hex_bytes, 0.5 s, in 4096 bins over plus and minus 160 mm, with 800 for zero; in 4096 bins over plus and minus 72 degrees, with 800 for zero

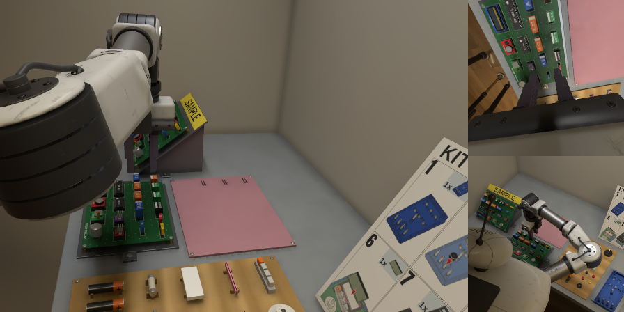R -142 317 636, 0 100 1, 97 0 26, 28. Camera 1293, 3 41 91, 100 -7 0

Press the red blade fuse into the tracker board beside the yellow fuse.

B2650153E8057FB801749
